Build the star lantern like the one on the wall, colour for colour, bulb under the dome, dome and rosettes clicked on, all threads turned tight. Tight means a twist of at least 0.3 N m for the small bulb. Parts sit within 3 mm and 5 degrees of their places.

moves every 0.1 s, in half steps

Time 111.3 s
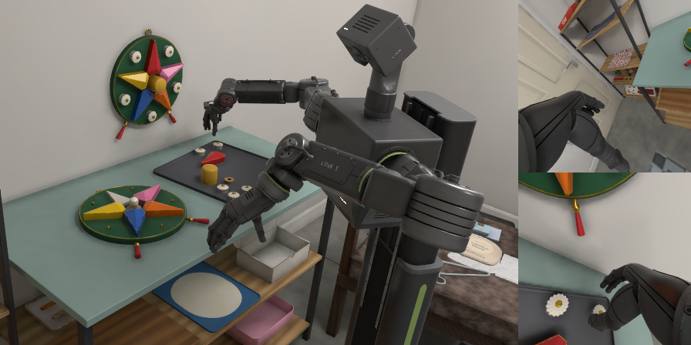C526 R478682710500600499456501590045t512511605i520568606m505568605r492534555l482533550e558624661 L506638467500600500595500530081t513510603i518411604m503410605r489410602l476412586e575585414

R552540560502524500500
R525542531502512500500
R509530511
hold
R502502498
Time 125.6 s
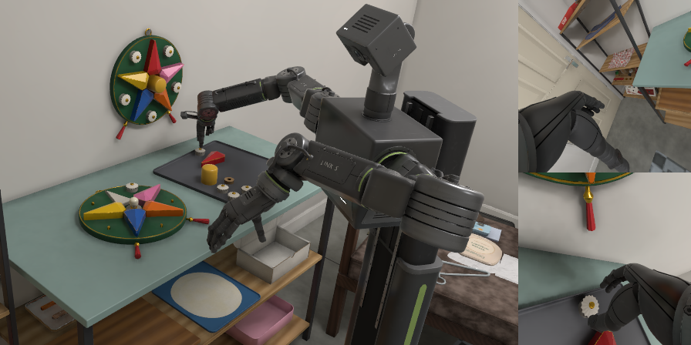C526 R469690698500600500488500599046t512510605i520569606m506569606r492534556l482533550e541618660 L506638467500600500595500530081t513510603i518411604m503410605r489410602l476412586e576585414

R502512498
R502526498
R502536498
R502536498
R501524494500500502500
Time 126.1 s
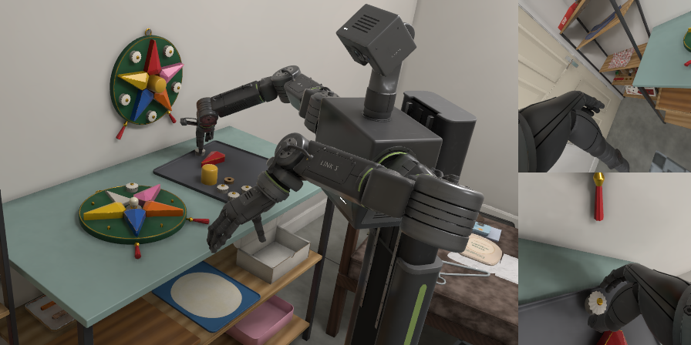C526 R469696698501600500488500599046t512510605i520569606m506569606r492534556l482533550e538618659 L506638467500600500595500530081t513510603i518411604m503410605r489410602l476412586e576585414

R503510490
R504500482
R504498478
R505498476
R504498480
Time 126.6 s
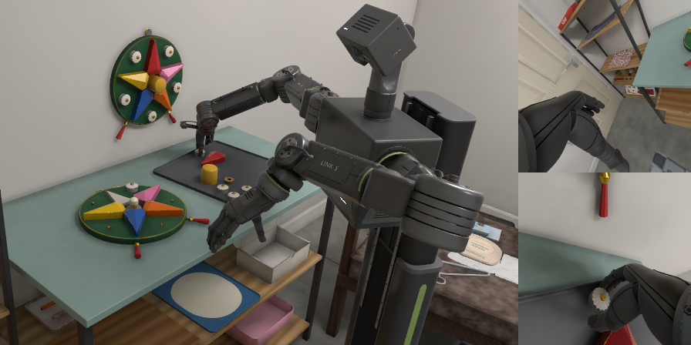C526 R469697694500600500488500599046t512510605i520569606m506569606r492534556l482533550e538618660 L506638467500600500595500530081t513510603i518411604m503410605r489410602l476412586e576585414

R503500488
R502502498t500503500i500497500m500497500
Rt500505500i500495500m500494500
hold
Rt500505500i500495500m500494500
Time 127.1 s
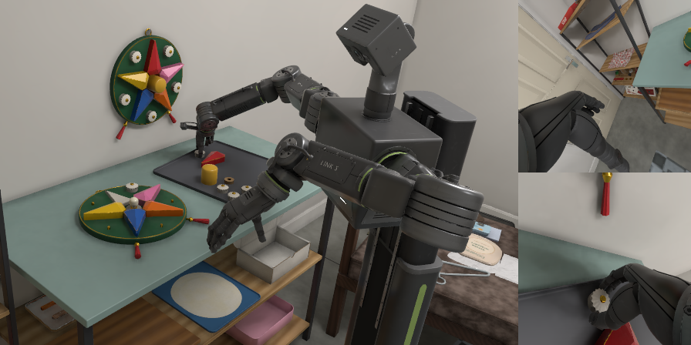C526 R469698693500600500488500599037t512514605i520564606m506563606r492534556l482533550e538618660 L506638467500600500595500530081t513510603i518411604m503410605r489410602l476412586e576585414

Rt500504500i500494500m500494500
Rt500504500i500494500m500494500
Rt501500500i500498500m500498500
Rt501514497i499494498m499494497r500500499
Rt502527492i499488496m499489495r500500497l501500498
